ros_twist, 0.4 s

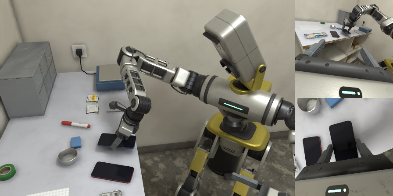R 421 -344 47, 24 -44 -87, -87 -49 1, 71. L 441 120 119, 2 -100 -7, -100 -2 -2, 110. Camera 936 186 741, -67 -49 -56, -59 81 0

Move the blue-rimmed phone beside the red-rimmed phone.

right_twist: {linear: {x: 0.044, y: 0.057, z: -0.065}, angular: {x: 0.00, y: 0.00, z: -0.16}}
right_gripper: {position: 0.060}
left_twist: {linear: {x: 0.000, y: 0.001, z: 0.000}, angular: {x: 0.00, y: 0.00, z: 0.00}}
left_gripper: {position: 0.110}
